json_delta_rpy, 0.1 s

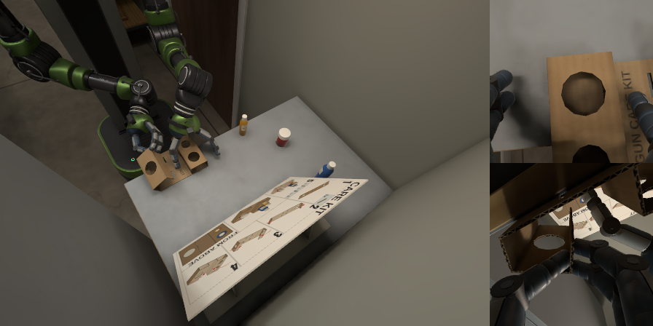R 561 -39 53, 99 -4 10, 0 93 38, 0, tips 0 -7 144, 12 8 146, -12 4 145. L 641 67 23, 55 -4 -83, -18 -98 -7, 116, tips 0 67 145, 12 -66 147, -12 -66 147. Base. Camera 1004 -68 687, -35 34 -88, 57 81 9

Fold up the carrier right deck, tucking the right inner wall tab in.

{"right": {"position": {"x": 0.2, "y": 3.8, "z": -4.5}, "rotation": {"roll": -5.2, "pitch": 0.2, "yaw": 0.0}}, "left": {"grip": 0.90}}
